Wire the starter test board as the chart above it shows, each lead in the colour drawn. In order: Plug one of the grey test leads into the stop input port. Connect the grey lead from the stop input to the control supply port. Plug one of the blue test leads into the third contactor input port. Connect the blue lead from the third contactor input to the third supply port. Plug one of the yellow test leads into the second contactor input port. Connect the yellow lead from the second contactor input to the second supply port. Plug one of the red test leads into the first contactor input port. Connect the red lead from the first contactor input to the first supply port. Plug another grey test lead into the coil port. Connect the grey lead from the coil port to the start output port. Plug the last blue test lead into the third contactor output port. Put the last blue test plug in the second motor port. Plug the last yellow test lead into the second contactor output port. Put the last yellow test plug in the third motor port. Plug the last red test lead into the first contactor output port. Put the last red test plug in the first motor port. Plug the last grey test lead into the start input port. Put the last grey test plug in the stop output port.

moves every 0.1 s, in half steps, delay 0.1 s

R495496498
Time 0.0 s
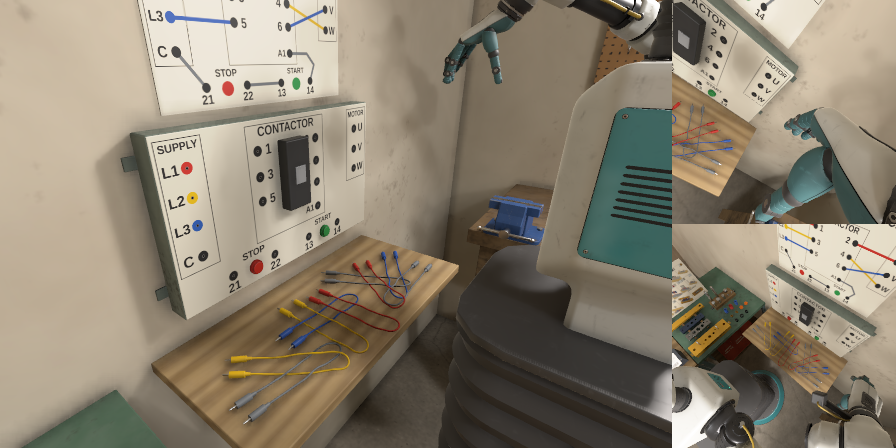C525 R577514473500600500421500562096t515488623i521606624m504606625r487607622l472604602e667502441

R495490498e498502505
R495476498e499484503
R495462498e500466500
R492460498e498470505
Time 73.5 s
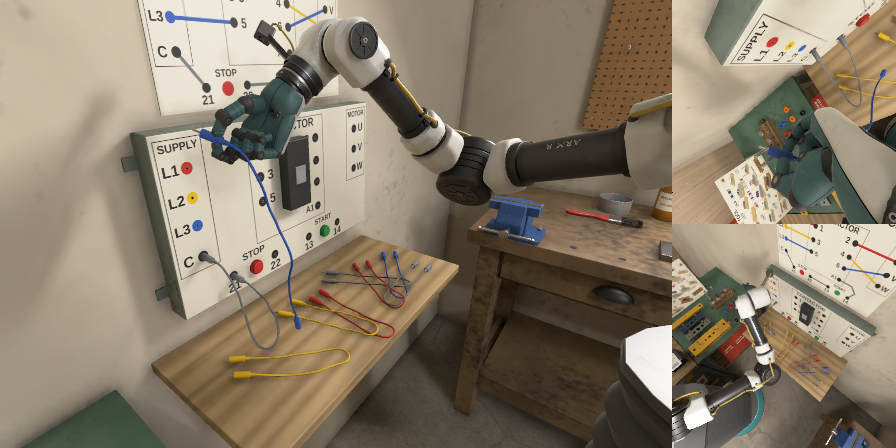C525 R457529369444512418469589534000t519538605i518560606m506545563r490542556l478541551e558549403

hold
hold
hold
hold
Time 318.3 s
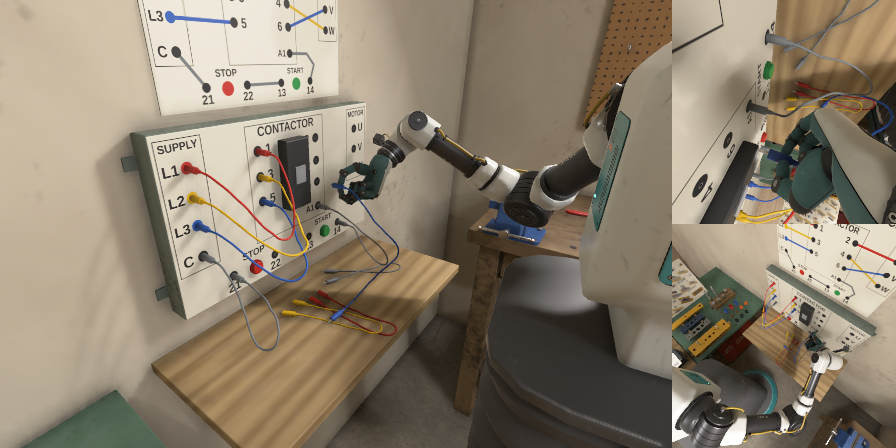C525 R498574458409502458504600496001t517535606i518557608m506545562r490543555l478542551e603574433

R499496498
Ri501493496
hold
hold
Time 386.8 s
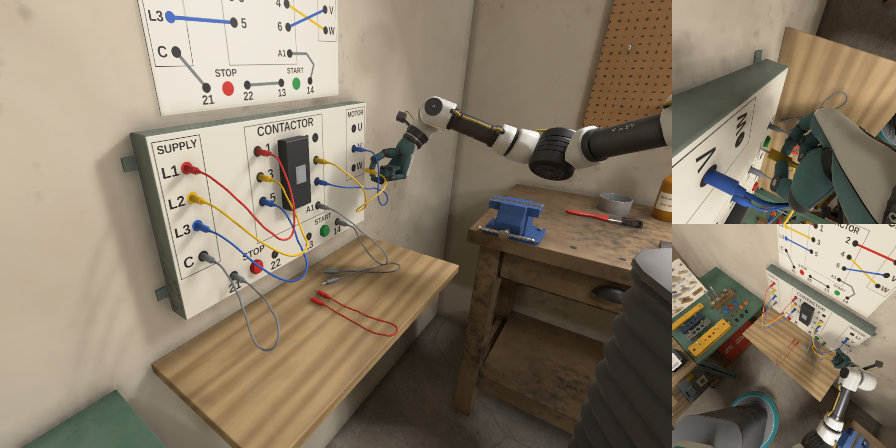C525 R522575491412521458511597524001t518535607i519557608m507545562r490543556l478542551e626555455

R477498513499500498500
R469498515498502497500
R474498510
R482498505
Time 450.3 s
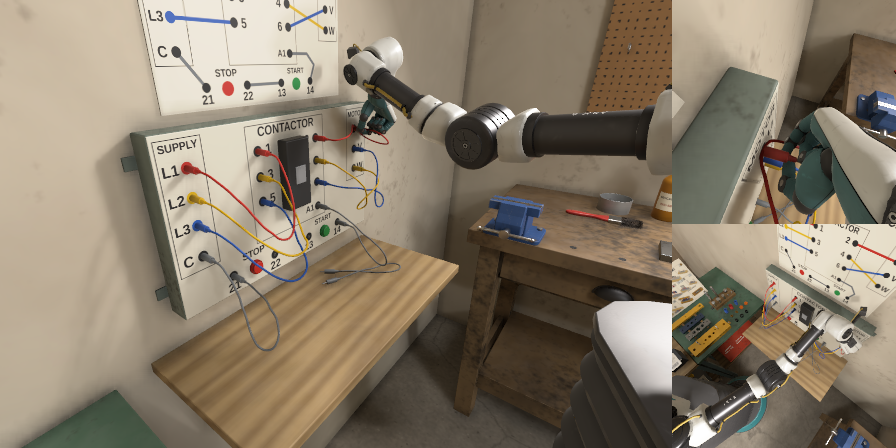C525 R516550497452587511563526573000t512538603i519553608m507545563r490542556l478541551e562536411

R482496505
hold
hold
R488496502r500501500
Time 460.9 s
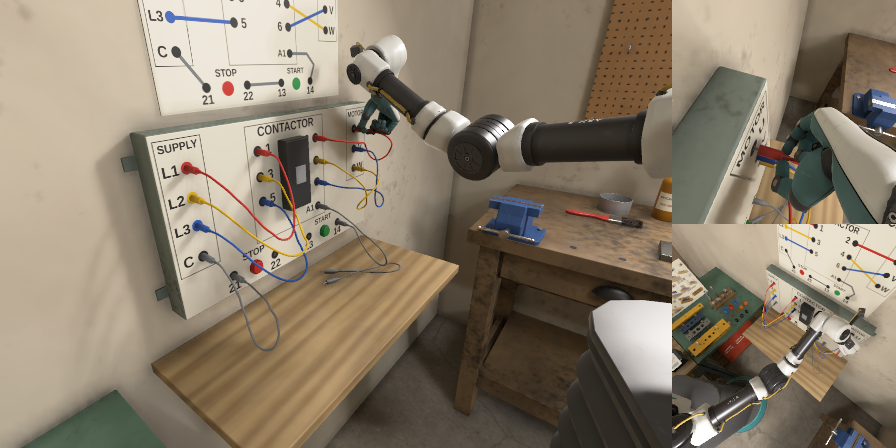C525 R518550495452587512564525572000t517535607i518556609m507543574r490540566l479539560e565541412

Rt501506497i501494496m500500497r500500497l500500497
Rl501500497
Rm500500497r500500497
R497496499m500500497r500500497l501501498
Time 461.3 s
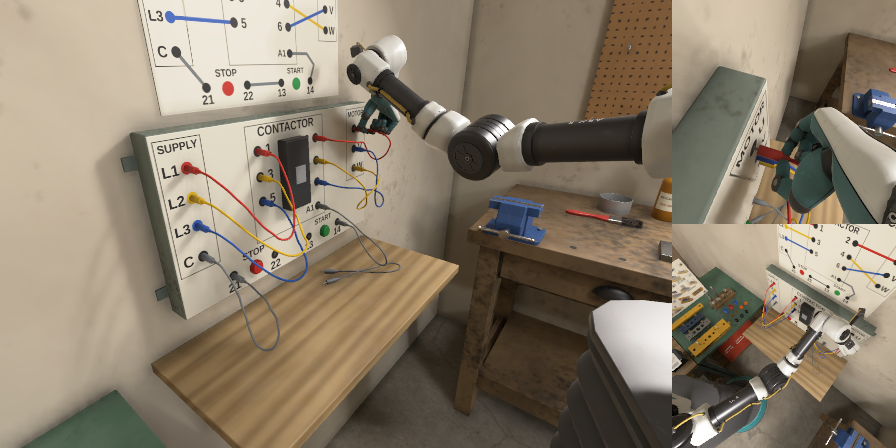C525 R518550495452587512564526572000t517536606i519554607m507544571r490540563l479539557e565541412

R492496502i501495498m500500497l500500498
R488496507t501506497i501494497m500500497r500500497l500500498
R486498508t501507497i501493497m500500497r500500497l500500498
R482498508t502508496i502492495m500500497l500501498
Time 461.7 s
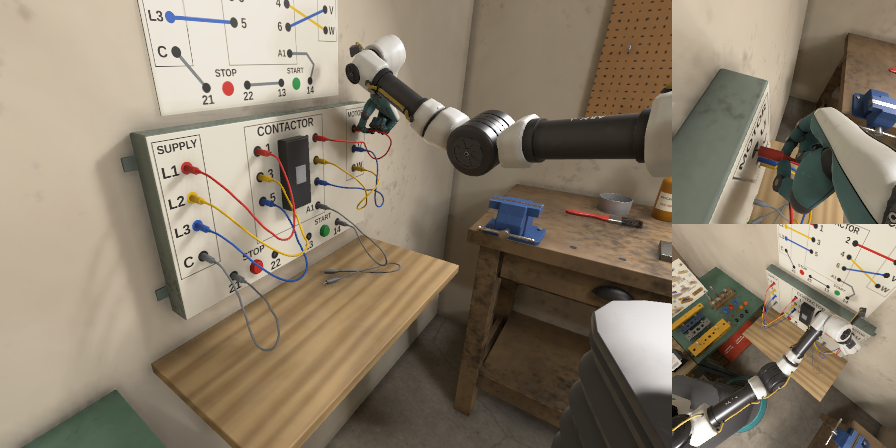C525 R518549496452587512565526572000t516536606i519554607m507544568r491540560l479540555e564539411

R477500508t503509496i502491495m500500497r500501498l500501498
Rt503511495i502490495m500500497l500501498
R478500506t504512494i501488494m500501498r499501498
Rr499501499l500501499
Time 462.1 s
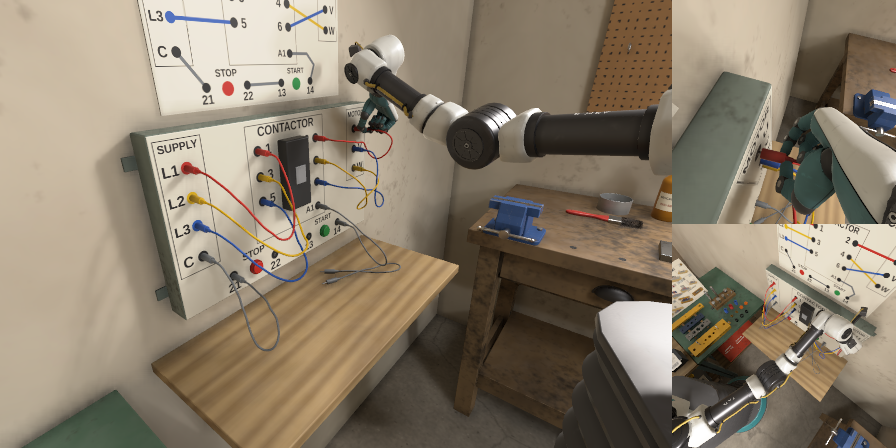C525 R517549497452587513565526572000t513537605i519555608m507544564r491541557l479541552e562536411

Rm500501499
Rr500502499
R490498499t506510496i502489494m500500501r500501500
R494498497t505503499i500497497m500499505r500498502l500500502
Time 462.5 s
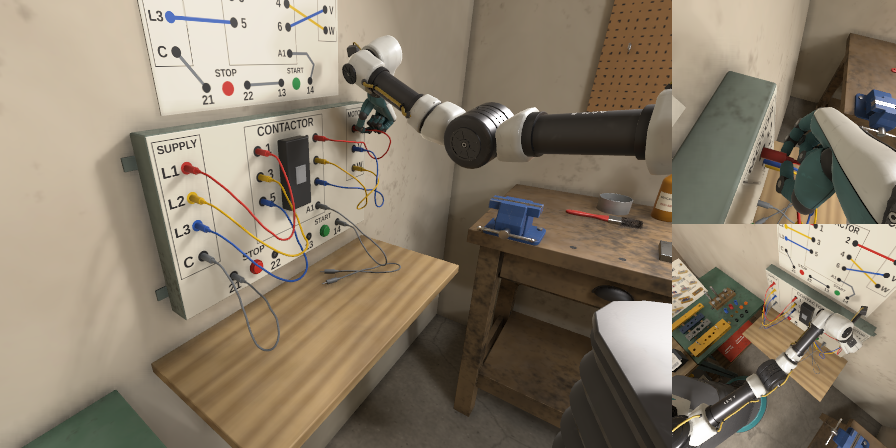C525 R516550497452587512565526572000t513537605i519555608m507545563r490543556l478542551e562535411

R495500496t505496502i500506499m500499509r500498507l501498506
R499500494t504493502i499509500m500499505r500498508l501498507
R503492494t505492502i499509501
R512482493m499500504r500501503l500499503
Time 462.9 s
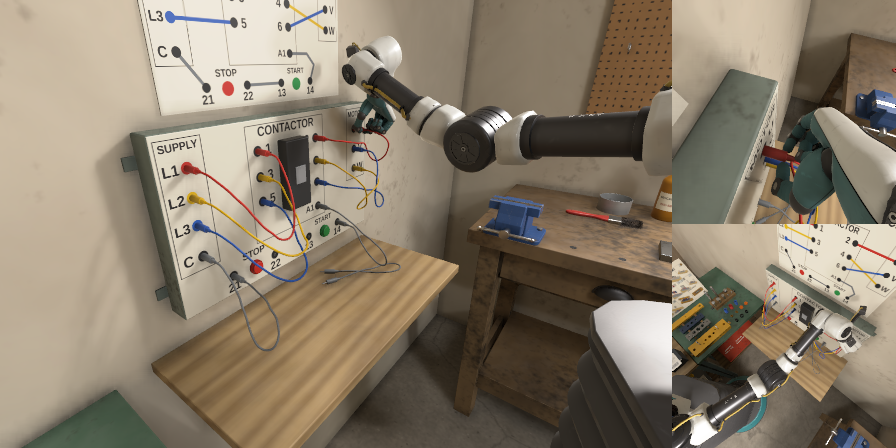C525 R515550497452587512564525572007t517531607i518562607m507544570r490540564l479540558e562537411

R526468485t501499500i500501500m499500505r500500503
R543458474t499501500r500500502
R554456462t499500500i499500500m500500501
R556462452503498501500
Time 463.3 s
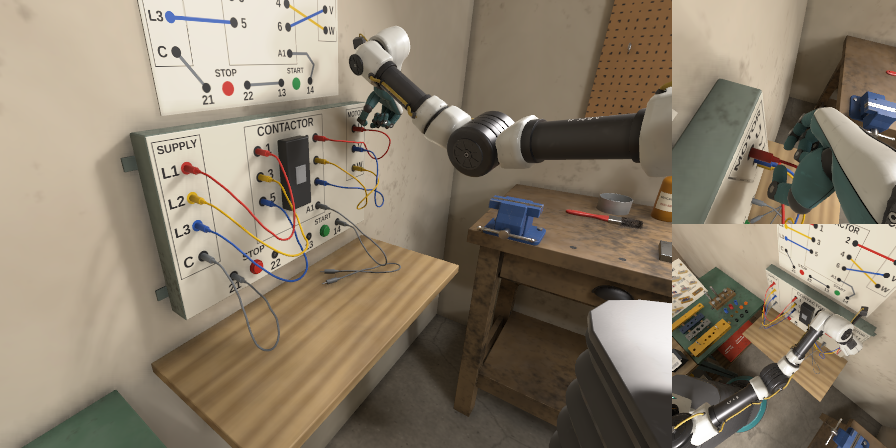C525 R521544494452587513564525572011t518529607i518565608m506543575r490540567l479539560e566539412

R527474441508492502500r500500499
R476488429515484503500
R436500419521478504500
R421504414525476507500
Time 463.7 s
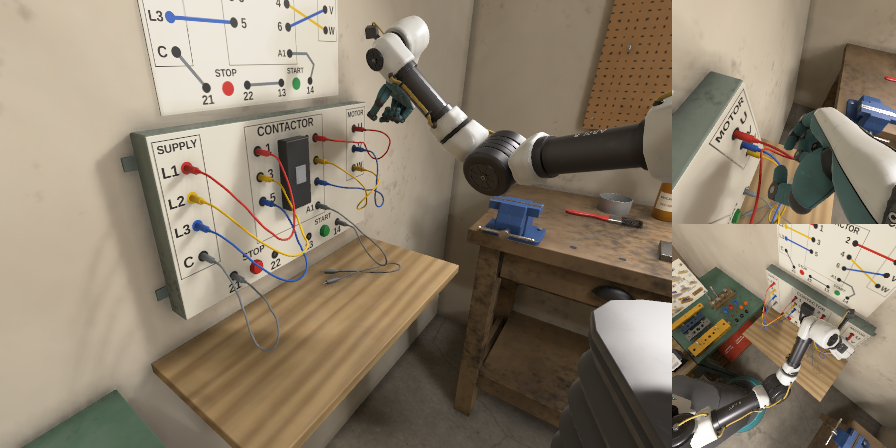C525 R523540483449585516559520578011t518528607i517566608m506543574r490540566l479539560e574549414

R426506406527474510500
R439508401525474511500
R455512397526472513500
R468516391525472511500
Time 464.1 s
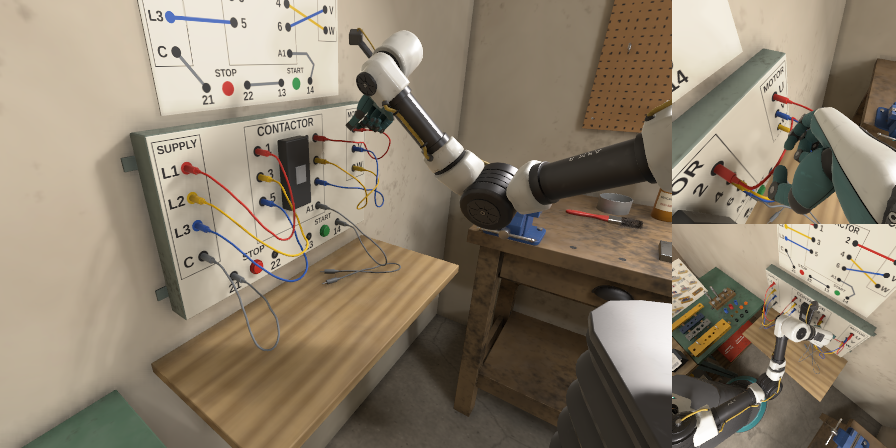C525 R508542464441578521543508590011t518528607i517566608m506543574r490540566l479539560e571562405

R479524390524472510500
R486532391520470507500
R490546398517468502500
R492562408515468494500
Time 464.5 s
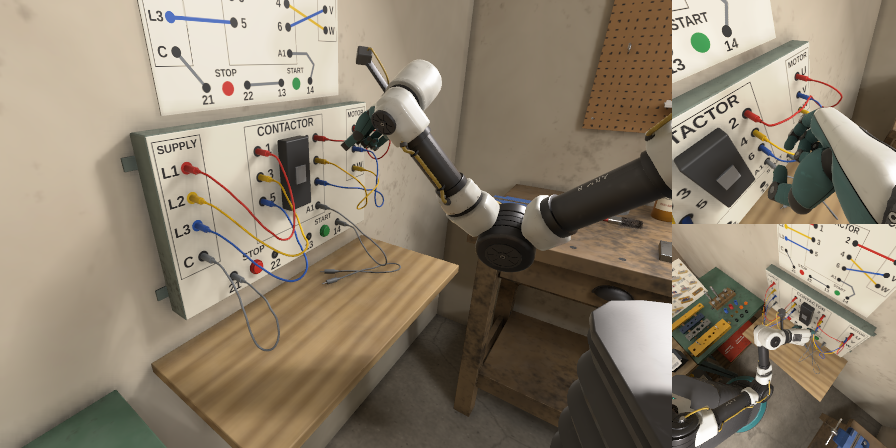C525 R504548443433571520524495597011t518528607i517566608m506543574r490540566l479539560e575577394

R486578427512466489500
R479592447508466486500
R474600466505468484500
R470604480502470483500
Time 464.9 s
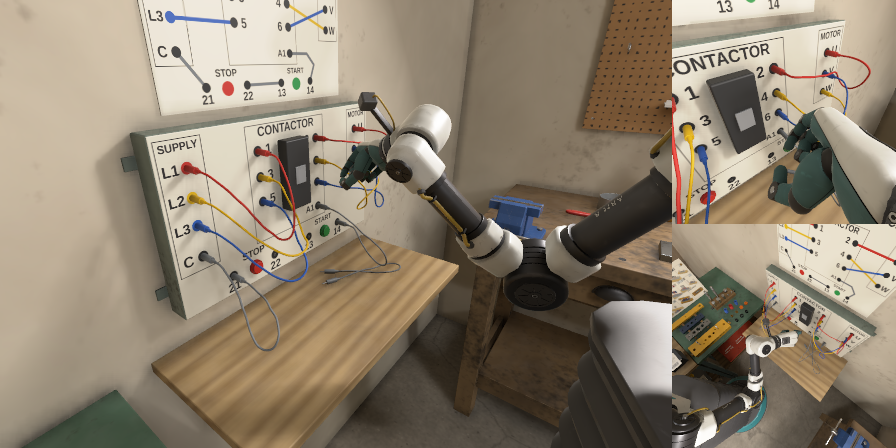C525 R501562431434574512504487599011t518528607i517566608m506543574r490540566l479539560e583589382

R472606491501472486500
R474608499498474488500
R479608503496478489500
R484608509496482489500
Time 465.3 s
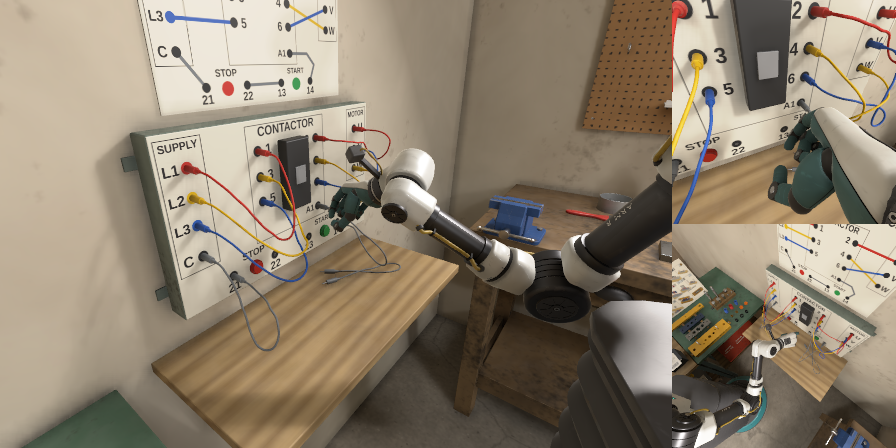C525 R495587428442581499481488597011t518528607i517566608m506543574r490540566l479539560e591593379

R491608512494484490500
R495608516492486491500
R505608520493488492500
R513608523493490492500
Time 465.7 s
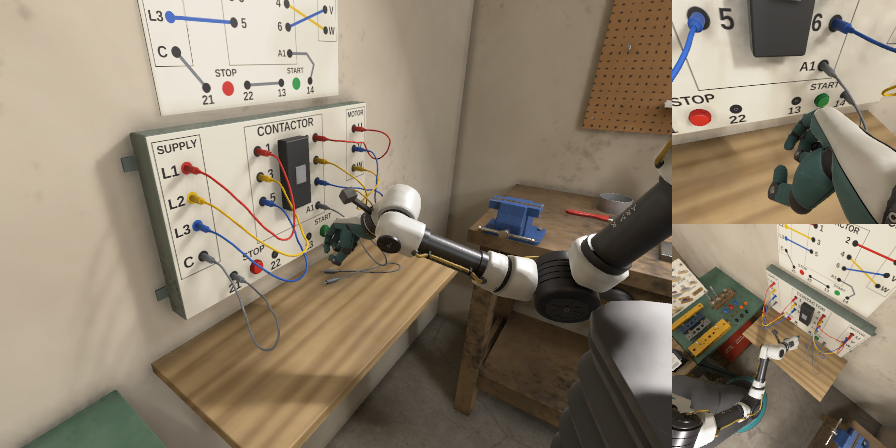C525 R493610430449585489470494595011t518528607i517566608m506543574r490540566l479539560e596594380

R517594530493494495500
R518578536494496497500
R516552548
R514528561499498498500
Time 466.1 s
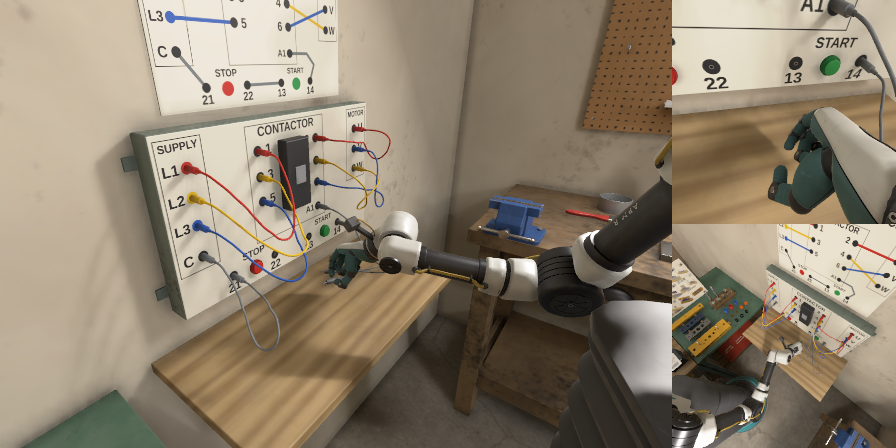C525 R496628437452586483465500594011t518528607i517566608m506543574r490540566l479539560e599594382

R511510568
R512502569
R512502569
R511500568
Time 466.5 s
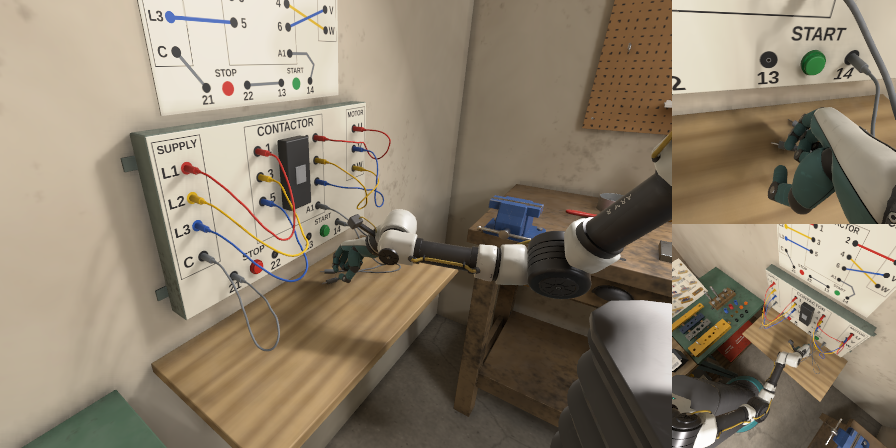C525 R499632451453586482464500593011t518528607i517566608m506543574r490540566l479539560e598589389

R509498552
R505496529
hold
hold
